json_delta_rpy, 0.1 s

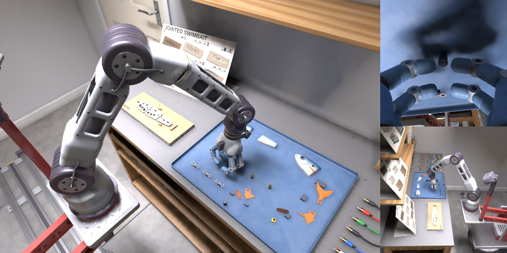R 710 -271 24, -24 4 -97, -18 -98 0, 17, tips 19 -16 131, 18 17 131, -18 16 131, -18 -16 131. Base. Camera 290 -616 806, 44 54 -72, 70 -71 -9

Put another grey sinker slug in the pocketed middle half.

{}
